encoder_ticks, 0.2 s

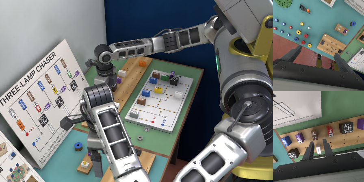R joints 45 36 -49 79 54 -93 44, 494 -254 825, -1 0 -100, -25 -97 0, 30. L joints 65 46 -55 112 80 -111 59, 408 206 1006, 0 0 -100, 0 -100 0, 110. Torso joints 443. Base. Camera 256 757 1704, 8 -77 -64, -99 -12 1
2563,2453,1495,2951,2661,984,2552,30,2786,2576,1423,3328,2954,784,2717,110,443,0,0,2048

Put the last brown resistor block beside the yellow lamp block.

2592,2416,1487,2878,2648,1001,2523,30,2785,2576,1423,3328,2954,785,2717,110,443,0,0,2048
